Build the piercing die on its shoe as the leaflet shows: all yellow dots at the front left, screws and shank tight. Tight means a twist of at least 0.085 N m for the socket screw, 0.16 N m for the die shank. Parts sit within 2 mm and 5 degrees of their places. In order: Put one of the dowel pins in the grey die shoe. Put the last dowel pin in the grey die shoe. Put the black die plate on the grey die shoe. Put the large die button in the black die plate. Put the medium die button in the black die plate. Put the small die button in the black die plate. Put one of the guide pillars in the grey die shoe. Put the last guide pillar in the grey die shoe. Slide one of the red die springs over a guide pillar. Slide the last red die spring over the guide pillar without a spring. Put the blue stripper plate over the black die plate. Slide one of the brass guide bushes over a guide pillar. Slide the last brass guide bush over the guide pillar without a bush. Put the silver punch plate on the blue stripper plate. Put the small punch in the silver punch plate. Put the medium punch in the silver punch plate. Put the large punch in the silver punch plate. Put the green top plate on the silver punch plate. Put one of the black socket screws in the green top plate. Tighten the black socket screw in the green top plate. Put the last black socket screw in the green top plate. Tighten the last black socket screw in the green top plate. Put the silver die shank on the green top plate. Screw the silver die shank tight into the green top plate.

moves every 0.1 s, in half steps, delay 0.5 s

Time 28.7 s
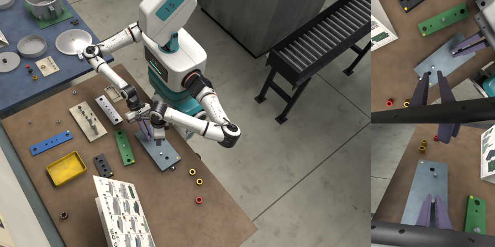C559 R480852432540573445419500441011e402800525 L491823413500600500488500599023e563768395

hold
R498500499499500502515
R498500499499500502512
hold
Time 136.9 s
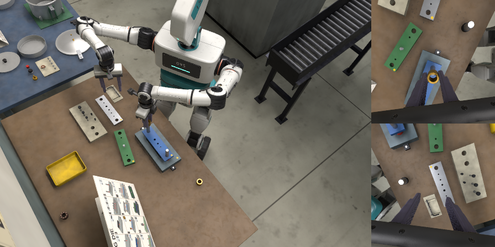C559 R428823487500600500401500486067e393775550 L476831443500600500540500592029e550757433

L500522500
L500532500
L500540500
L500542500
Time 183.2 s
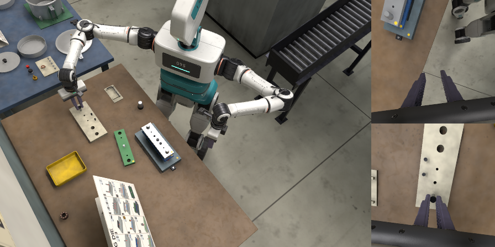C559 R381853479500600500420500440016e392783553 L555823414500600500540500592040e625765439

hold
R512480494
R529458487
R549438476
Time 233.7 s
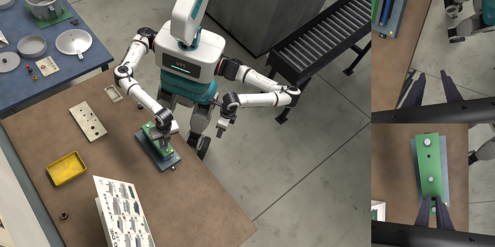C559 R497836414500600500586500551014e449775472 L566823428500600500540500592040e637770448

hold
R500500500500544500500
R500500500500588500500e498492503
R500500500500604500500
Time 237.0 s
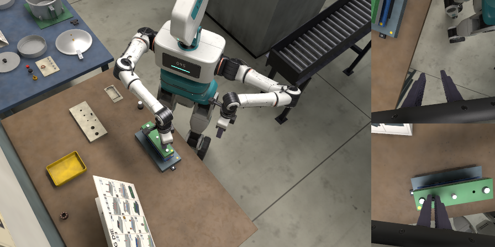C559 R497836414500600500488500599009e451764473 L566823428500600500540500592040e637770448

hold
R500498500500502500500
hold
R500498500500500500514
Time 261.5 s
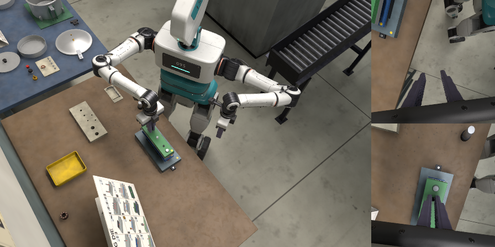C559 R481836436500600500575500566009e423774485 L566823428500600500540500592040e637770448

R500500500500606500500e500486503
R500500500500606500500
R500500500500606500500
R500500500500606500500
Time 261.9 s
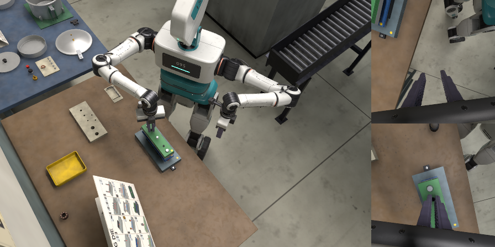C559 R481836436500600500600500500009e423773485 L566823428500600500540500592040e637770448

R500500500500606500500
R500500500500606500500e502482504
R500500500498606499500
R500500500498606499500
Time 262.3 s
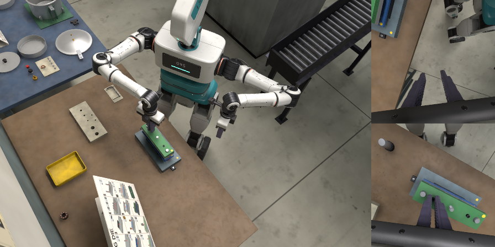C559 R481836436500600500570500429009e423770485 L566823428500600500540500592040e637770448

R500500500500606500500
R500500500500606500500
R500500500500606500500
R500500500498606499500e504478505
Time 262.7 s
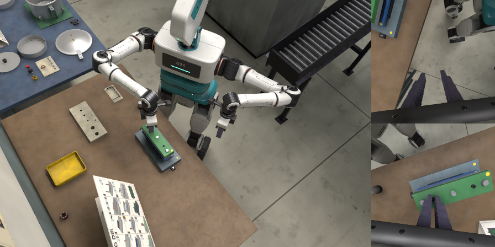C559 R481836436500600500507500400009e424768485 L566823428500600500540500592040e637770448

R500500500498606499500
R500500500500606500500
R500500500500606500500
R500500500500606500500
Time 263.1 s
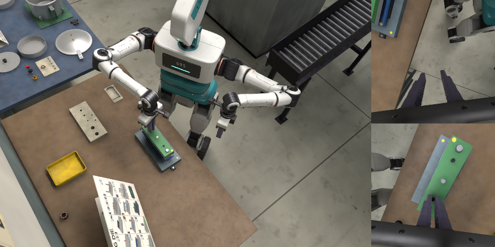C559 R481836436500600500434500425009e424765486 L566823428500600500540500592040e637770448

R500500500500606500500
R500500500500606500500
R500500500500606500500e511474505
R500500500500606500500
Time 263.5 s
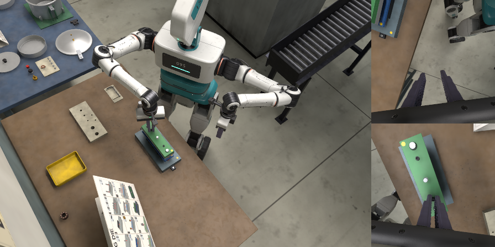C559 R481836436500600500400500505009e425760487 L566823428500600500540500592040e637770448

R500500500500606500500
R500500500500606500500
R500498500500606500500
R500498500500606500500
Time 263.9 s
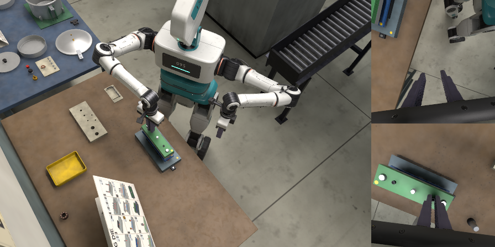C559 R481836436500600500434500575009e427756488 L566823428500600500540500592040e637770448

R500498500500598500515
R500498500500562500505
R500496500
hold
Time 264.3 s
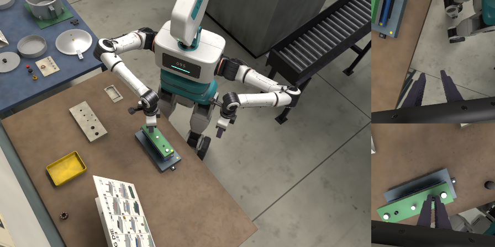C559 R481836436500600500508500600009e430752489 L566823428500600500540500592040e637770448

R500498500500500500500
hold
hold
hold
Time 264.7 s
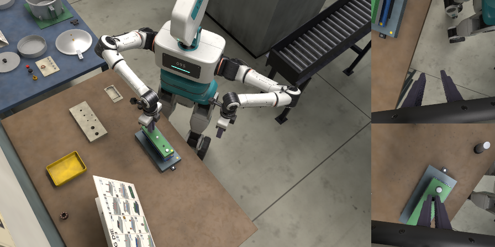C559 R481836436500600500553500585009e431749489 L566823428500600500540500592040e637770448

hold
R500500500500456500500
R500500500500410500500
R499500502500394500500
R500500500500394500500e488518496
R500500500500394500500
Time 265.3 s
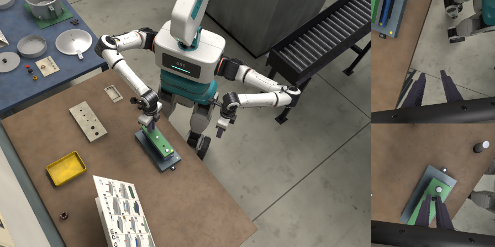C559 R481836436500600500553500585014e431748489 L566823428500600500540500592040e637770448

R500500500499394502500
R500500500500394500500
R500500500500394500500
R498502499500394500500
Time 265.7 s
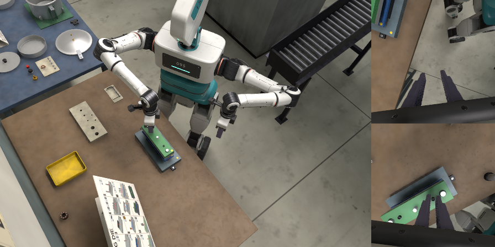C559 R481836436500600500493500600014e429752489 L566823428500600500540500592040e637770448

R500500500500394500500
R500500500500394500500
R500500500500394500500e497512498
R502500501500394500500
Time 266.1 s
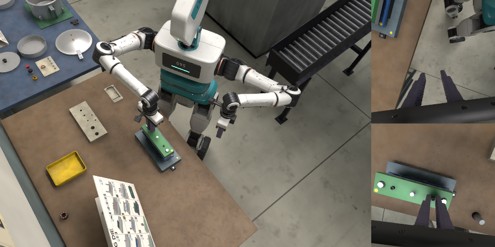C559 R481836436500600500418500557014e426758487 L566823428500600500540500592040e637770448

R500500500500394500500
R500500500500394500500
R500500500500394500500
R500500500500394500500
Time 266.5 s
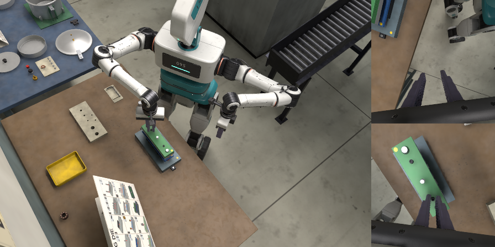C559 R481836436500600500400500490014e425761487 L566823428500600500540500592040e637770448

R500502500500394500500
R500500500500396500500e498508499
R500500500500394500500
R500500500499394502500
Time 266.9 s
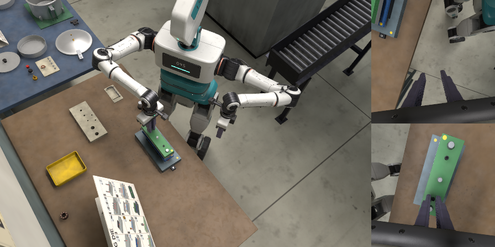C559 R481836436500600500446500416014e424766486 L566823428500600500540500592040e637770448

R500500500500394500500
R500500500502394501500
R500500500500394500500
R500500500500394500500
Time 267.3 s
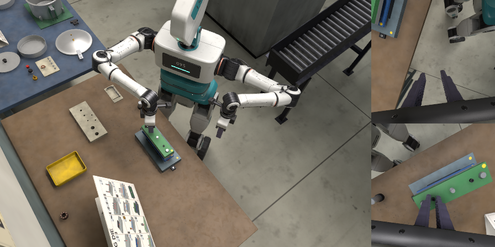C559 R481836436500600500522500403014e423768486 L566823428500600500540500592040e637770448

R500500500499394502500e501504498
R501500498499394502500
R500500500500394500500
R500500500502394501500
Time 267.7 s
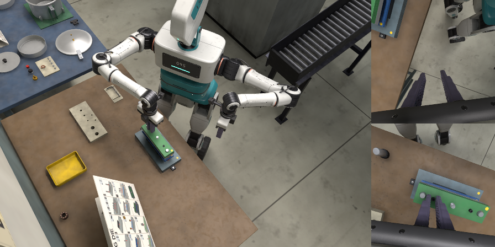C559 R481836436500600500585500448014e423772485 L566823428500600500540500592040e637770448

R500502500502402501487
R500502500500438500500
hold
hold
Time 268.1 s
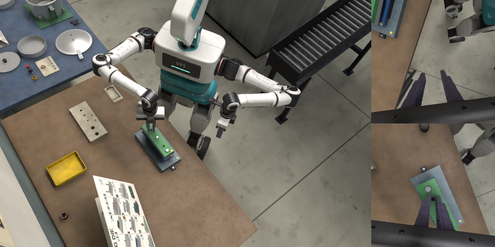C559 R481836436500600499597500525014e423773485 L566823428500600500540500592040e637770448

R500502500500500500500
hold
hold
hold
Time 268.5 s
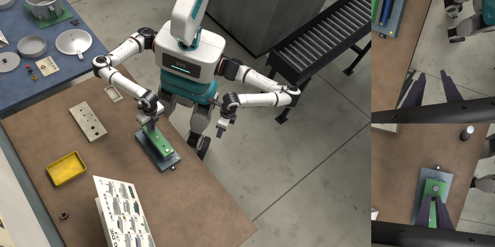C559 R481836436500600500575500566013e423775484 L566823428500600500540500592040e637770448

hold
R500502500500544500500
R500502500500588500500e500484503
R500502500500604500500
R500502500500606500500
R500502500500606500500
R500502500500606500500
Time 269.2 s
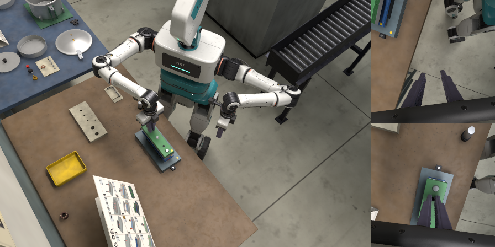C559 R481836436500600500583500557009e423775484 L566823428500600500540500592040e637770448

R500502500500606500500
R500502500500606500500
R500500500500606500500
R500500500500606500500
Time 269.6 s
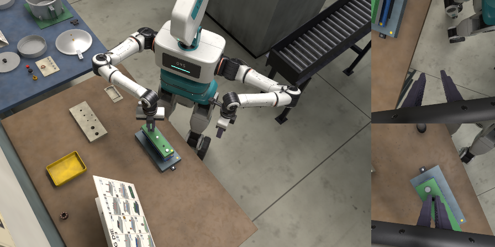C559 R481836436500600500598500481009e423772485 L566823428500600500540500592040e637770448

R500500500498604499500e498484506
R500500500498604499500
R500500500500606500500
R500500500500606500500
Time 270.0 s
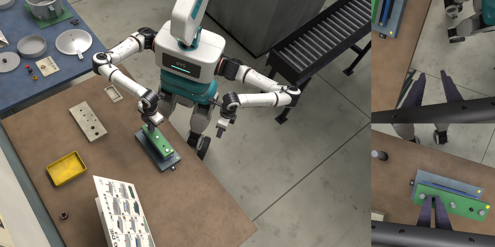C559 R481836436500600500555500416009e424770485 L566823428500600500540500592040e637770448

R499500502500606500500
R499500502500606500500e501482506
R499500502500606500500
R500500500500606500500
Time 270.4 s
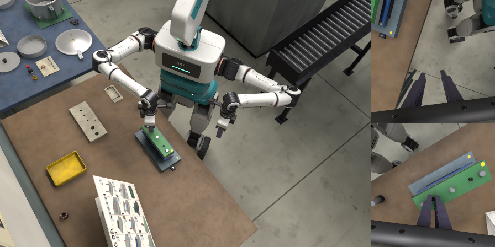C559 R481836436500600500479500402009e424767486 L566823428500600500540500592040e637770448

R500500500500606500500
R500500500500606500500e508478503
R499500502500604500500
R499500502500604500500
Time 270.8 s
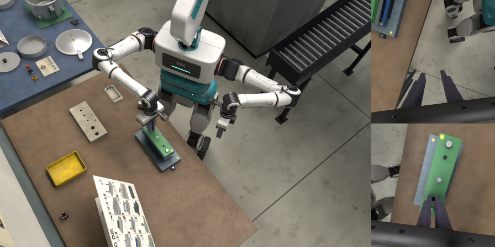C559 R481836436500600500421500439009e424765486 L566823428500600500540500592040e637770448

R499500502500606500500
R500500500500606500500
R500500500500606500500
R500500500500606500500e511474505
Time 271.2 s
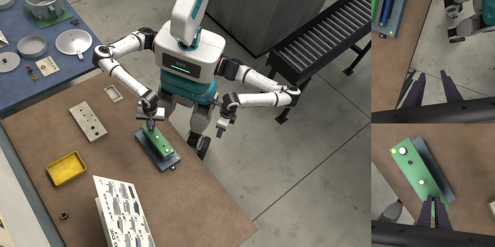C559 R481836436500600500403500523009e426760487 L566823428500600500540500592040e637770448

R500500500500606500500
R500500500500606500500
R500500500500604500500
R500500500500598500515
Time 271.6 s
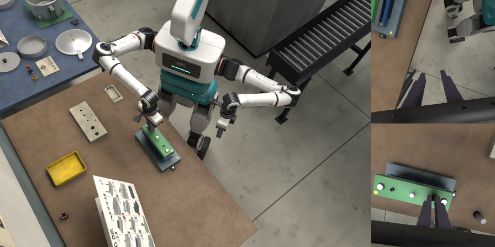C559 R481836436500600500449500586009e427756488 L566823428500600500540500592040e637770448

R500498500500562500505
hold
hold
hold
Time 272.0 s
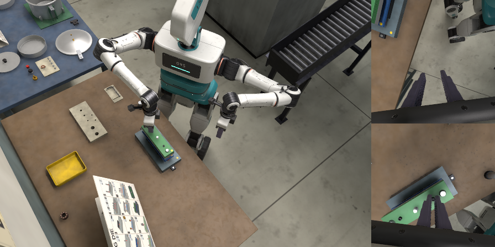C559 R481836436500600500526500597009e430751489 L566823428500600500540500592040e637770448

R500498500500500500500
hold
hold
hold
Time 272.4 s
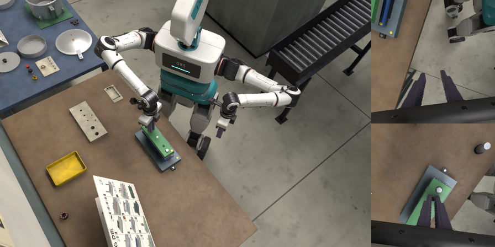C559 R481836436500600500551500586014e431749489 L566823428500600500540500592040e637770448

R500500500500456500500
R500500500500412500500
R500502500500394500500
R500502500500394500500
R500500500500394500500
R500500500499394502500
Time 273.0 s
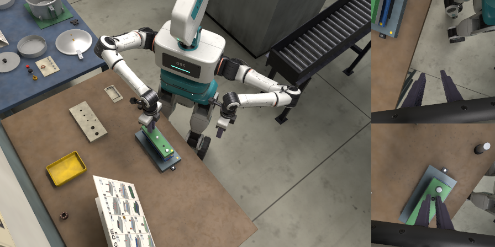C559 R481836436500600500547500588014e430750489 L566823428500600500540500592040e637770448

R500500500499394502500e494514498
R500500500500394500500
R500500500500394500500
R500502500500394500500
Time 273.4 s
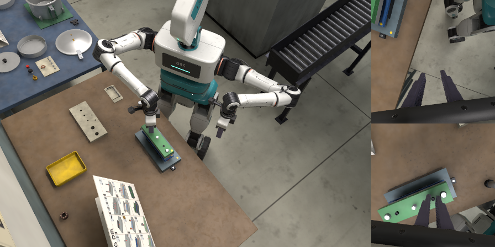C559 R481836436500600500471500596014e427756488 L566823428500600500540500592040e637770448

R500500500500394500500
R500500500500394500500
R500500500500394500500e497512498
R500500500500394500500
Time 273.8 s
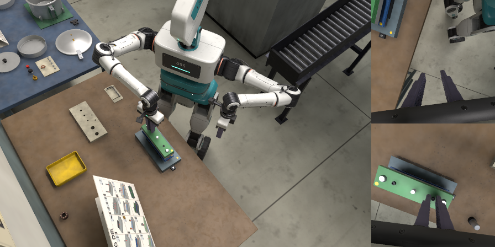C559 R481836436500600500411500546014e426760487 L566823428500600500540500592040e637770448

R500500500500394500500
R500500500500394500500
R500500500499394502500
R500500500499394502500
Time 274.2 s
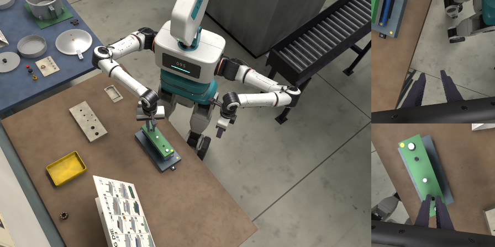C559 R481836436500600500402500478014e425763487 L566823428500600500540500592040e637770448

R500502500502394501500e500508497
R500500500502394501500
R500500500500394500500
R500500500500394500500
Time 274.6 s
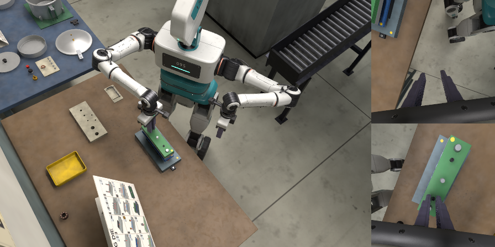C559 R481836436500600500448500415014e424766486 L566823428500600500540500592040e637770448

R500500500500394500500
R500500500500394500500
R500500500502394501500
R500500500500394503500
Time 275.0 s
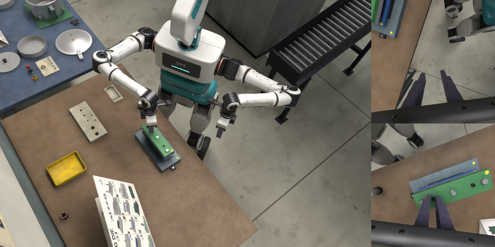C559 R481836436500600500534500406014e423769485 L566823428500600500540500592040e637770448

R500500500499394502500e500502500
R500502500500394500500
R500500500500394500500
R500500500500402500486
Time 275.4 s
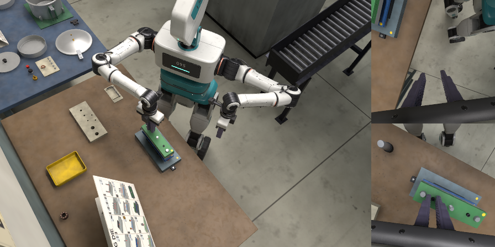C559 R481836436500600500587499450014e423772485 L566823428500600500540500592040e637770448

R500502500500438500500
hold
hold
hold
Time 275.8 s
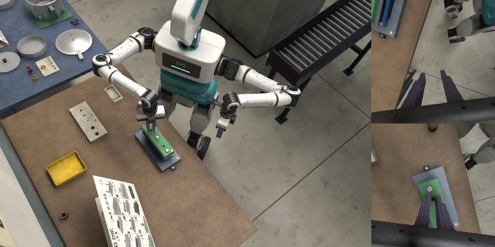C559 R481836436500600500596500528014e423773485 L566823428500600500540500592040e637770448

hold
hold
R500502500500544500500
R500502500500588500500
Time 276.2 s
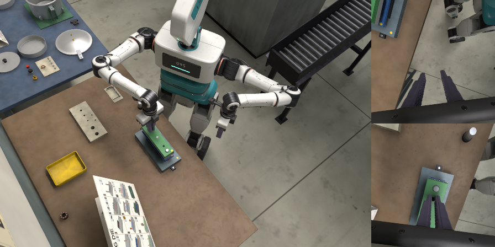C559 R481836436500600500573500568009e423775484 L566823428500600500540500592040e637770448

R500502500500604500500
R500500500500606500500e502488501
R500500500500606500500
R500500500500606500500
R500500500500606500500
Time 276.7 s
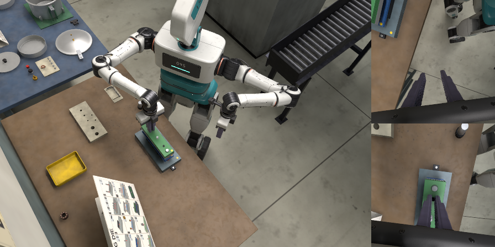C559 R481836436500600500591500541009e423775485 L566823428500600500540500592040e637770448

R500500500500606500500e499484504
R500500500500606500500
R500500500500606500500
R500500500500606500500
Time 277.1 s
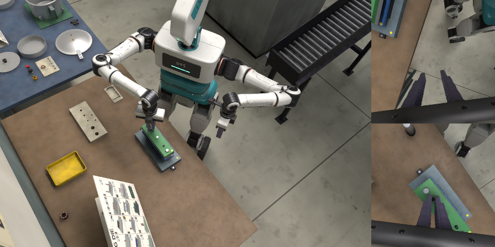C559 R481836436500600500596500473009e423773485 L566823428500600500540500592040e637770448

R500500500498606499500
R500500500498606499500
R499500502500606500500e502482504
R499500502500606500500
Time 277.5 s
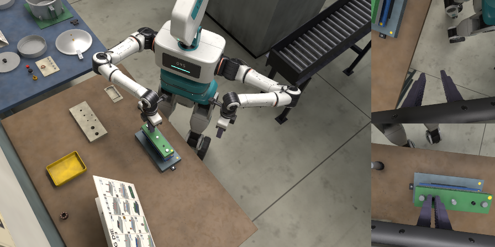C559 R481836436500600500539500408009e424770485 L566823428500600500540500592040e637770448

R499500502500606500500
R499500502500606500500
R499500502500606500500
R499500502500606500500e505480503
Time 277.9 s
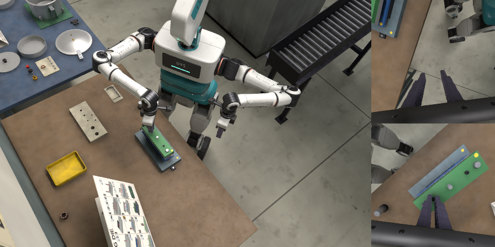C559 R481836436500600500461500408009e424767486 L566823428500600500540500592040e637770448

R499500502500606500500
R499500502500606500500
R499500502500606500500
R500500500500606500500
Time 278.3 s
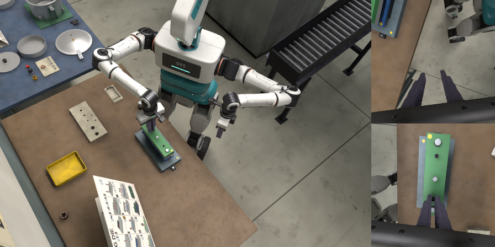C559 R481836436500600500411500454009e424765486 L566823428500600500540500592040e637770448

R500500500500606500500e510478503
R500500500500606500500
R500500500500606500500
R500500500500608500500
